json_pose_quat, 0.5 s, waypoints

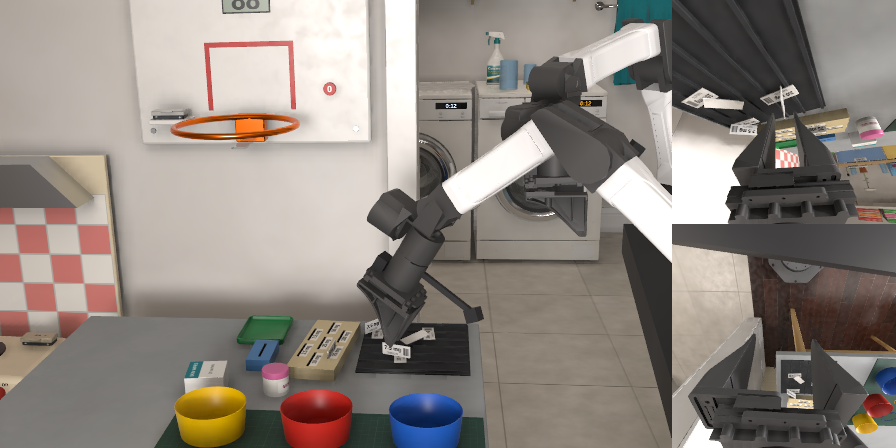R 268 -59 200, -4 -2 -100, -3 100 -2, 75. L 563 114 42, 49 -13 -86, 25 97 0, 26. Camera 335 1395 603, 23 -93 -27, -97 -24 -3
{"right": {"position": [0.268, -0.059, 0.200], "rotation": [0.018, 0.013, -1.000, 0.009], "gripper": 0.075}, "left": {"position": [0.563, 0.114, 0.042], "rotation": [0.262, 0.120, 0.957, -0.033], "gripper": 0.026}}

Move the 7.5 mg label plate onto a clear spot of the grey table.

{"right": {"position": [0.267, -0.059, 0.200]}, "left": {"position": [0.560, 0.115, 0.033], "rotation": [0.263, 0.120, 0.957, -0.033]}}
